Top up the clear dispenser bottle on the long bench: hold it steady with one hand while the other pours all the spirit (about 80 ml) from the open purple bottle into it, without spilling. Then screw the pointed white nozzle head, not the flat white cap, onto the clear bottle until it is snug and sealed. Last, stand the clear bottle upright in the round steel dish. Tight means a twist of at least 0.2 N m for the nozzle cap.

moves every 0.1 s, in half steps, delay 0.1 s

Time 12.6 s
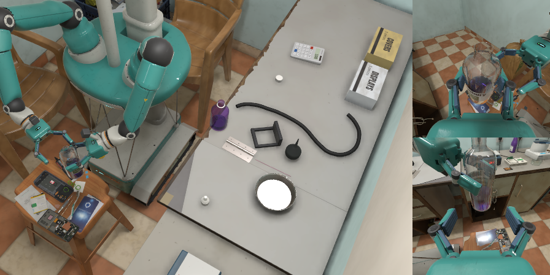C556 R391818449572534440436500423096e343743531 L401810438412535467465499594059e478728485

R540508468
R547508463
R547508463500500500500
R540504472
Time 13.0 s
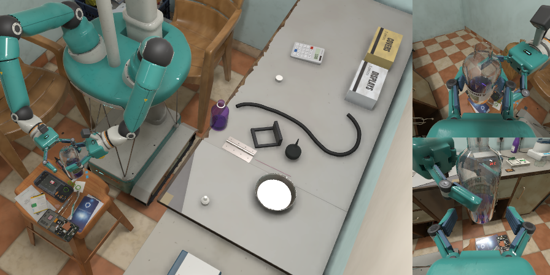C556 R401821440572534440436500423096e351748524 L402810438412535467465499594059e478728485

R527500480
R515496490
R508498497
hold
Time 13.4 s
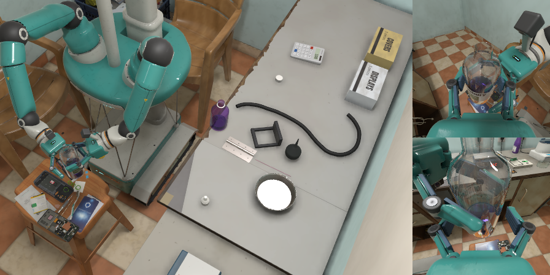C556 R405821437572534440436500423096e354750522 L402810438412535467465499594059e478728485

R500496500
R500496500500500500460
R500496502500500500460
R500498502500500500460
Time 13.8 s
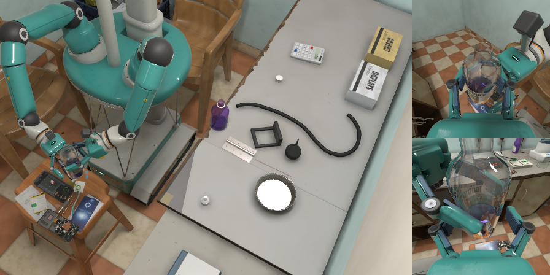C556 R406821437572534440436500423093e354750522 L402810438412535467465499594059e478728485

R500496500498500500460
R500498500498500500471
R500498502
hold
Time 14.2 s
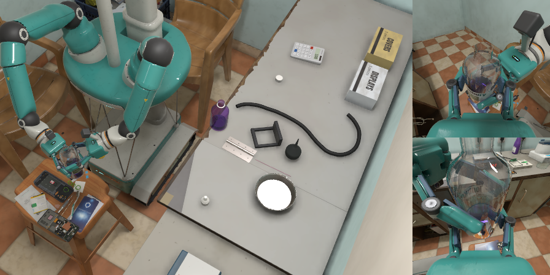C556 R405821437572534440436500423058e354750521 L401810438412535467465500594059e478728485

R502498502500500500500
hold
hold
L500496500498500500537
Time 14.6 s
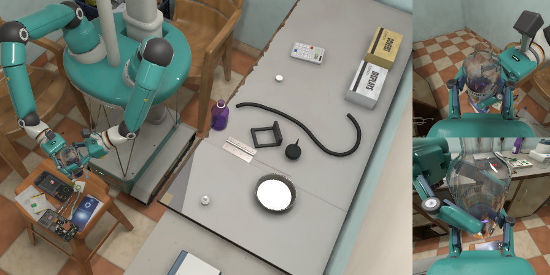C556 R406821437573534440436500423058e354750521 L402810438412535467465500594059e478728485

hold
hold
R500494500
hold
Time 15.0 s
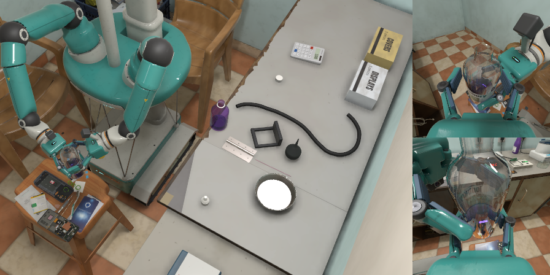C556 R406822437573534440436500423058e354750521 L401809437412534467465500594085e478728485

hold
L503498504
L511498506
L523496509
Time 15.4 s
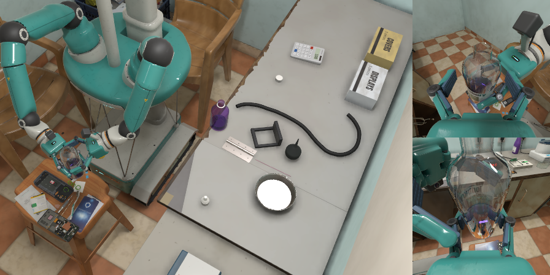C556 R406821437573534440436500423058e354750521 L402810438412535467465500594096e478728486

L545494516
L564494523
L581488529496500501500
L592484533494498501500
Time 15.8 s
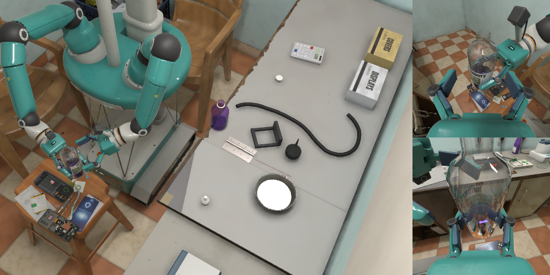C556 R406821437573534440436500423058e354750521 L416808442412534466465501594096e486725491

L596480537494496499500
L596478537494496499500
L596478537493496497500
L598478536493494495500
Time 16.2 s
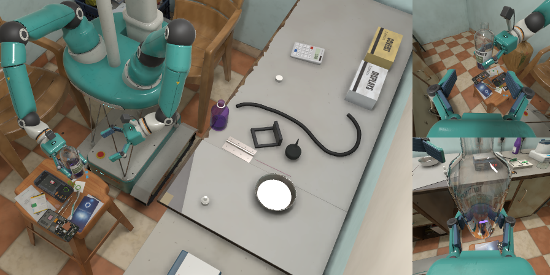C556 R406821437573534440436500423058e354750521 L438804450414533462461507592096e496720503

L598480536493492493500
L597480539493490491500
L595480539494488489500
L595480539494488485500
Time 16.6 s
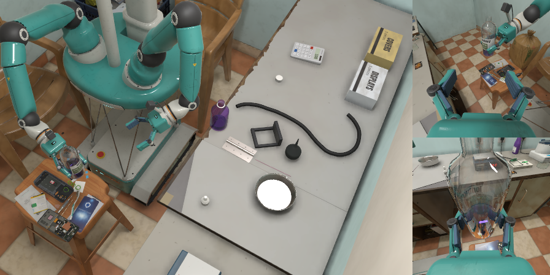C556 R406821437573534440436500423058e354750521 L459800458420536453455514588096e498714517

L597482541495488482500
L597484543497486480500
L595484545499486480500
L593482545499488478500
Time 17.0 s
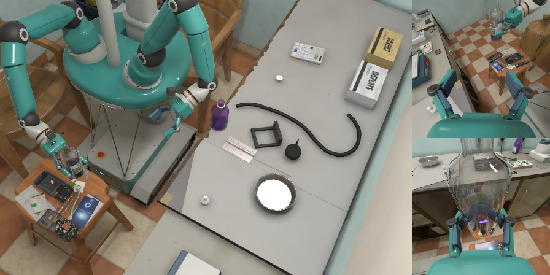C556 R406821437573534440436500423058e354750521 L481797467431545444448524582096e493709527

L594482547503490475500
L592484549504490475500
L592486551507492477500
L591490556511494478500
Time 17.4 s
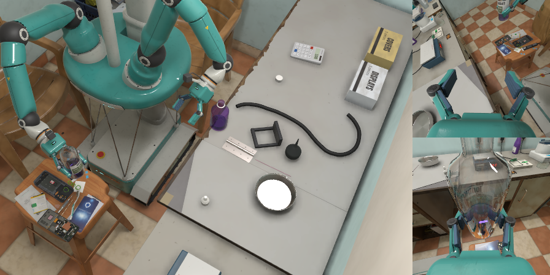C556 R406821437573534440436500423058e354750521 L501794478445558440447532579096e488707531

L589500556514498484500
L585508558515500490500
L585520558518502495500
L584530561518504499500
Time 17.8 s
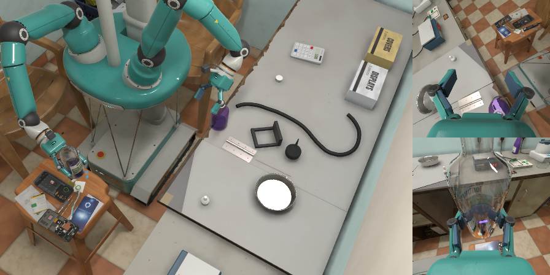C556 R406821437573534440436500423058e354750521 L521795491451569447450527582096e494709529

L580536561516506502500
L575542560517508504500
L569552557517510508500
L562562550516512512500
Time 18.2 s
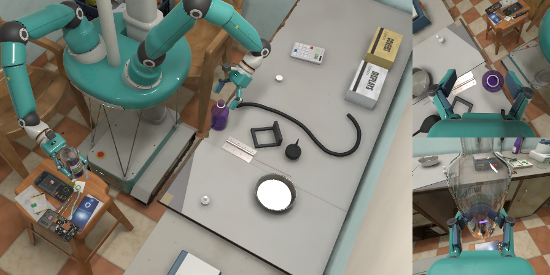C556 R406821437573534440436500423058e354750521 L537805503445573459454515587096e512719529

L551576543512512514500
L542582536510510515500
L530572528508508513500
L521558519505506509500
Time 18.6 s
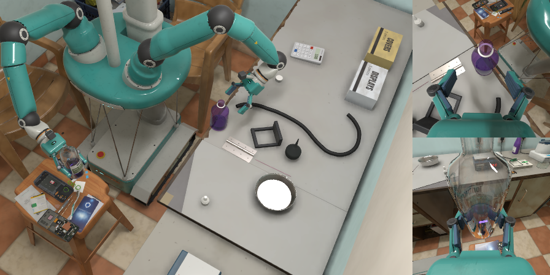C556 R406821437572534440436500423058e354750521 L547822511434569469460503592096e530735529

L512536510503504506500
L507516505
L502504502
hold
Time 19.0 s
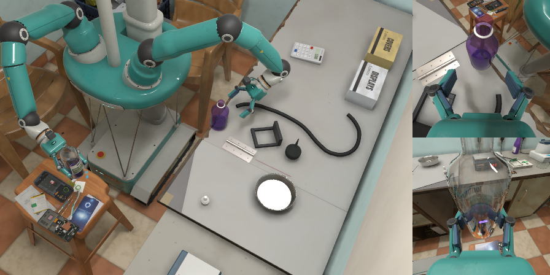C556 R406821437572534440436500423058e354750521 L548827513432568471462500592096e534740529

hold
hold
L492500497499500504500
L481504493497502508500
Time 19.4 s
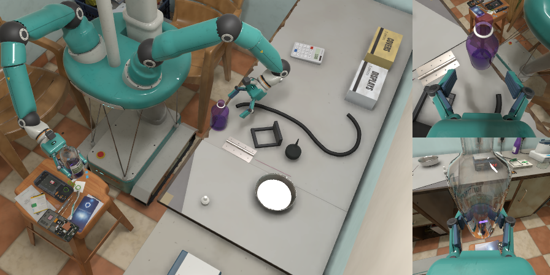C556 R406821437573534440436500423058e354750521 L548827513432567471461501592096e534740529

L466508487494502515500
L451510481491500522500
L446512477491500522500
L448508479492500517500
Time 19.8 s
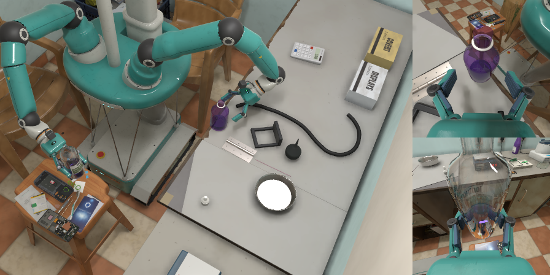C556 R406821437572534440436500423058e354750521 L538830509423555468462500593096e535743527

L460504486495500511500
L472502490
L485500494
hold
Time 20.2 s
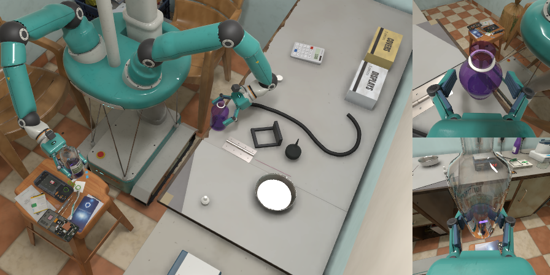C556 R406821437572534440436500423058e354750521 L531831506420551467462500593096e535743526

L498498500
L500498500500500500462
hold
hold
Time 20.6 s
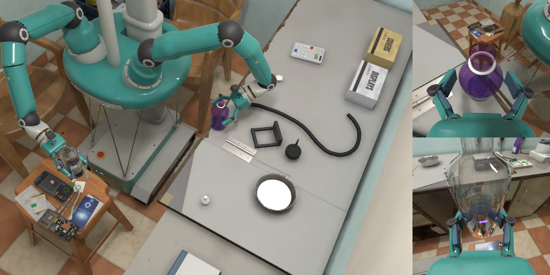C556 R406821437573534440436500423058e354750521 L531831506420551467462500593092e535743526

hold
hold
hold
hold
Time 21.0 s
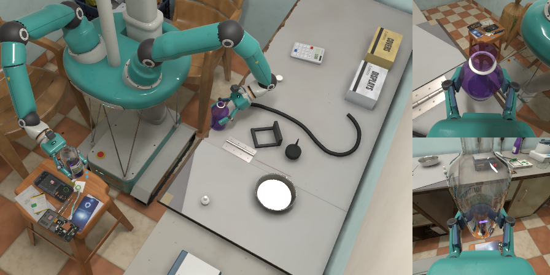C556 R406821437573534440436500423058e354750521 L531831506420551467462500593069e535743526

hold
L500492502
L500482498
L496472488
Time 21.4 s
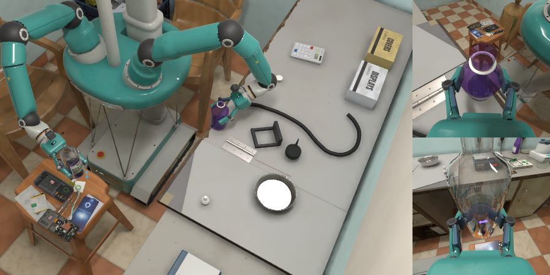C556 R406821437572534440436500423058e354750521 L531830506420551467462500593069e535743526

L492464475
L485464452500502502500
L478468430
L468474416500504500500
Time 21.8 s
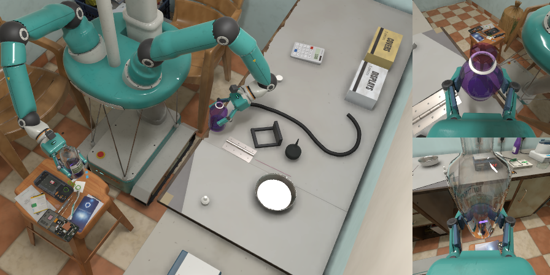C556 R406821437572534440436500423058e354750521 L527822495420550469463499593069e529737521

L459478411
L453480412498504500500
L449480412498504500500
L445478415500502500500
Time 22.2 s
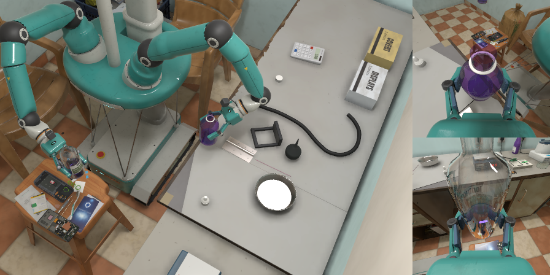C556 R406821437572534440436500423058e354750521 L518819478419550471467500594069e524734515

L440478418500502500500
L434480423498504500500
L431480427
L425478430500502500500
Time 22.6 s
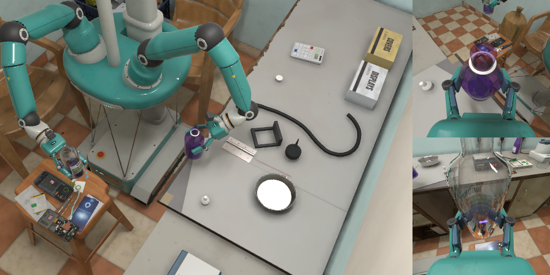C556 R406821437572534440436500423058e354750521 L502814458418550474470500595069e516731507

L422478435500504500500
L418480439498504500500
L417480441498502500500
L415478444494502499500
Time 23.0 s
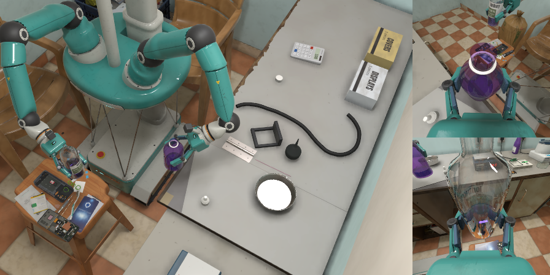C556 R406821437572534440436500423058e354750521 L483810444417550477473500596069e508728502

L415478444487504496500
L419480441479504495500
L418480439473502494500
L416480439469502492500
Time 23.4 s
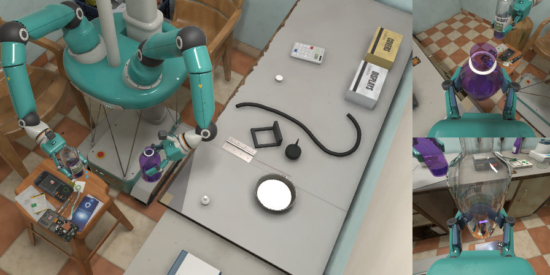C556 R406821437572534440436500423058e354750521 L464806431418550472476515596069e501726498

L415478444467502493500
L414478448465502493500
L412480452464502491500
L409478457462504491500
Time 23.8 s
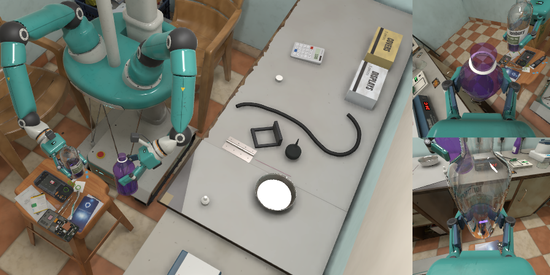C556 R406821437572534440436500423058e354750521 L446802421419546463480537591069e495726495

L405478461463504493500
L405478469463502493500
L404478476462502491500
L409478483462500491500
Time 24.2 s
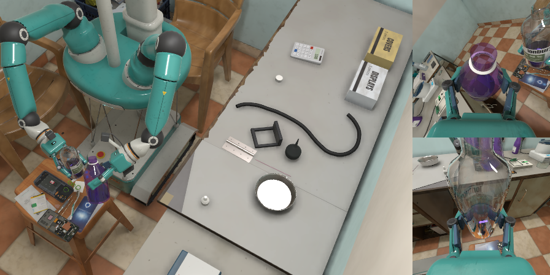C556 R406821437572534440436500423058e354750521 L422797412421538452486564575069e485726490

L418478492463500493500
L436482503463500493500
L455484513463500493500
L477486520464500491500
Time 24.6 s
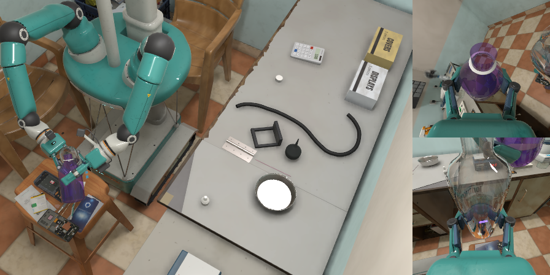C556 R406821437573534440436500423058e354750521 L407794412422527443489583554069e478725488

L491488522464500491500
L497488519467500493500
L498488514469500494500
L500490512475500496500
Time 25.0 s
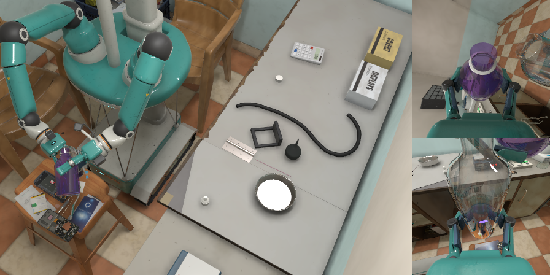C556 R406821437573534440436500423058e354750521 L405791416424516437494595531069e477725488

L499492510481500497500
L501494506488500498500
L501494504492500499500
hold
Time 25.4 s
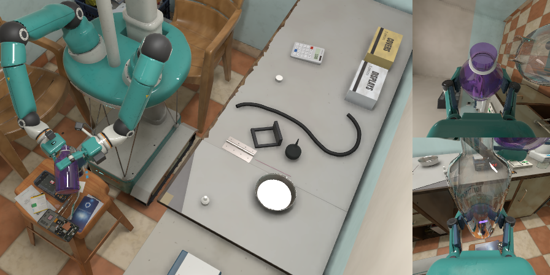C556 R406821437573534440436500423058e354750521 L405791418424510436496598521069e476726487

hold
hold
L500496502498500498500
L500496502494500499500
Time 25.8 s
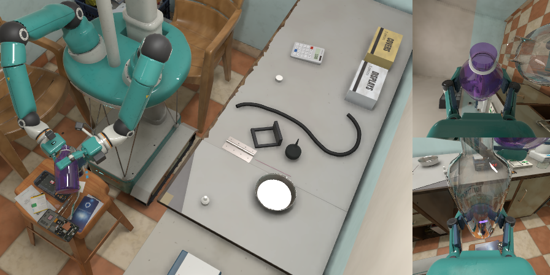C556 R406821437573534440436500423058e354750521 L405791418424510436496598520069e476726487

L500494502490500497500
L500494500486498498500
L500492502483500496500
L498492502483500496500
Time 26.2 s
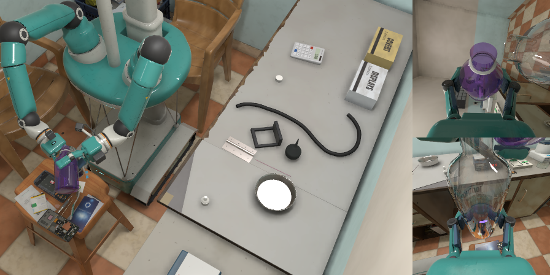C556 R406821437573534440436500423058e354750521 L405790418424506435498599512069e476727486

L500492502483500496500
L500492502486500498500
L500490502488500498500
L501490504488500498500
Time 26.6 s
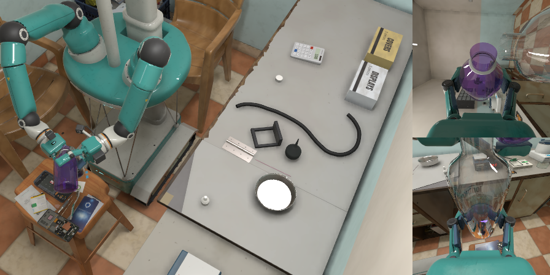C556 R406821437573534440436500423058e354750521 L405789418425500434500600500069e476728485

L501492504492500499500
L500494502494500499500
hold
L500494502496500501500
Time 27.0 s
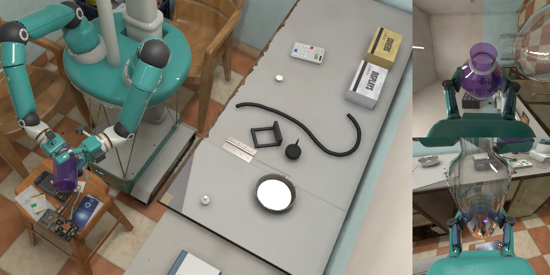C556 R406821437573534440436500423058e354750521 L405788418425497434501600494069e475729484

L500494502496500501500
L500496502498500498500
L500494502498500498500
L500494502496500501500
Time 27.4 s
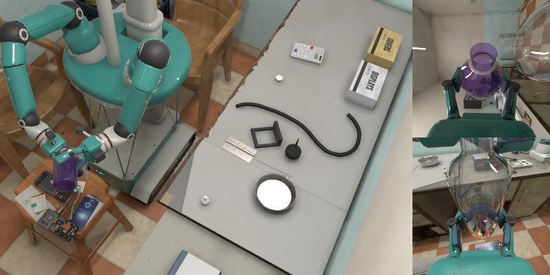C556 R406821437573534440436500423058e354750521 L405788418425496435502600492069e475729484

L500494502496500501500
hold
L500494502498500498500
L500494502496500499500
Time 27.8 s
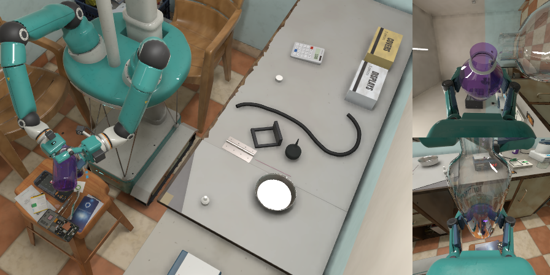C556 R406821437573534440436500423058e354750521 L405787418425495435502599489069e475729484

hold
L502496500498500500500
L502494502496500501500
L500494502496500499500
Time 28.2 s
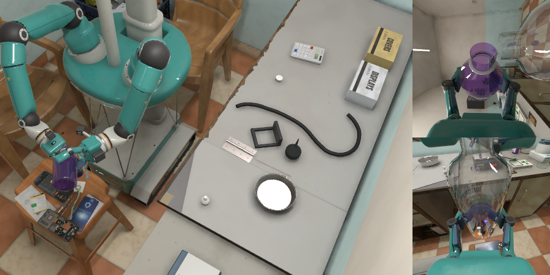C556 R406821437573534440436500423058e354750521 L405787418425493435502599487069e475729484

hold
L500494502498500500500
L500494502496500501500
hold
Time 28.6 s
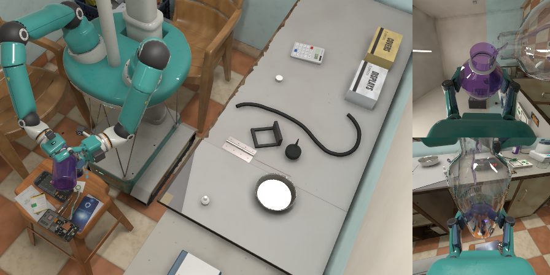C556 R406821437573534440436500423058e354750521 L405786418425492435503599485069e475729484

L500496502498500498500
L502494502496500499500
hold
L500496502498500500500
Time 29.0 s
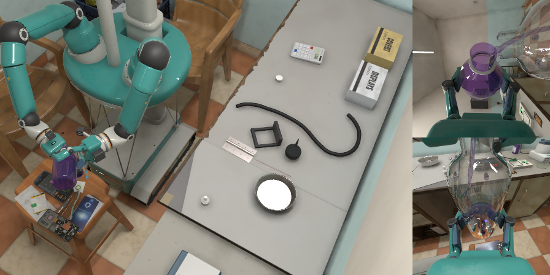C556 R406821437573534440436500423058e354750521 L405786418424491435503598483069e475730483

L501496504498500500500
L501494504496500499500
hold
L500494502498500500500
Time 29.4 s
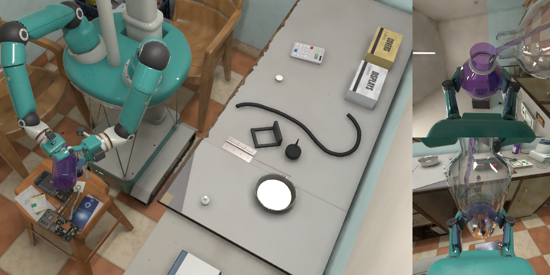C556 R406821437573534440436500423058e354750521 L405786419424490435504598481069e475730483

L500494502498500500500
L500496502496500501500
L500496502
L500496502498500498500
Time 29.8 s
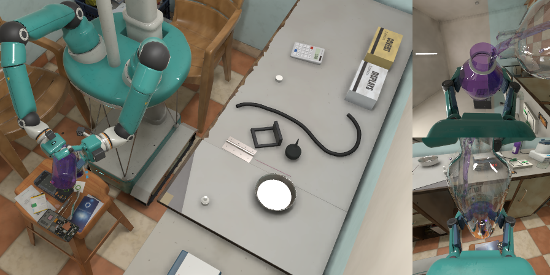C556 R406821437573534440436500423058e354750521 L405785419424489435504598479069e475730483

L500494502498500498500
hold
L500496502496500501500
L500496502
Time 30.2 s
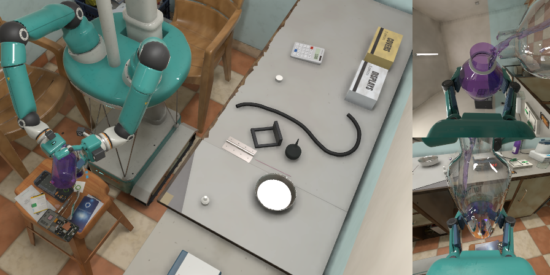C556 R406821437573534440436500423058e354750521 L405785419424488436504597477069e475730483

L500496502496500499500
L500494502
L500494502498500500500
L500494502498500500500
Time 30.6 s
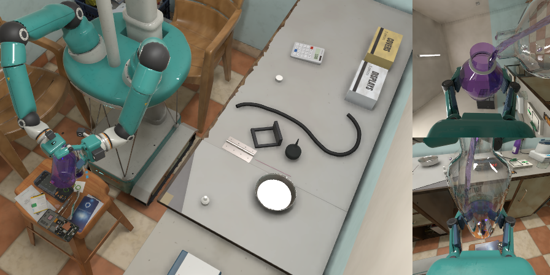C556 R406821437573534440436500423058e354750521 L405785419424487436505597475069e475730483

L500496502498500498500
hold
L500496502498500500500
hold
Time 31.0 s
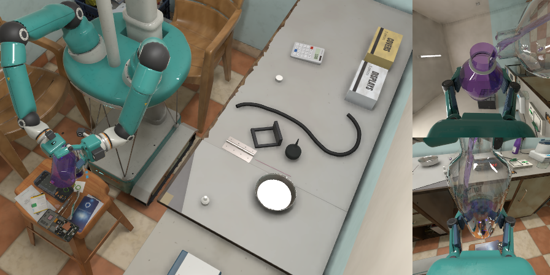C556 R406821437573534440436500423058e354750521 L405784419424487436505596473069e475730483

hold
L502496502
hold
hold
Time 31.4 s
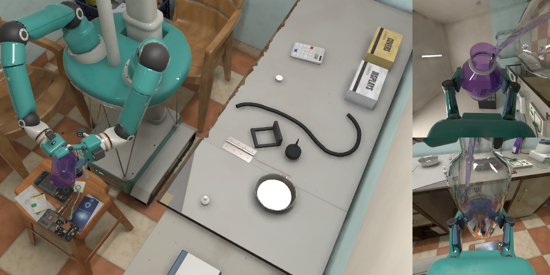C556 R406821437573534440436500423058e354750521 L405784419424486436505596473069e475730483

hold
hold
hold
hold
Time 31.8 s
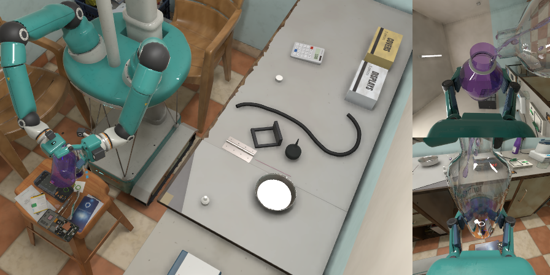C556 R406821437573534440436500423058e354750521 L405784419424486436505596473069e475730483

L500496502498500500500
hold
L500496502498500498500
L500494502496500499500
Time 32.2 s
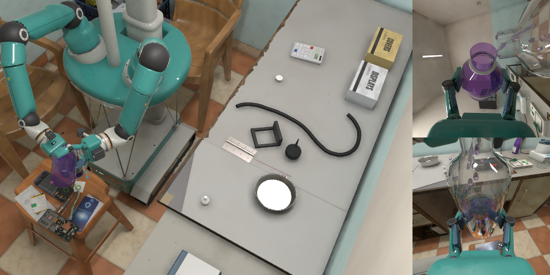C556 R406821437573534440436500423058e354750521 L405784419424486436505596472069e475730483

L501494504496500499500
L501494504496500501500
L500494502496500501500
L500494502496500499500
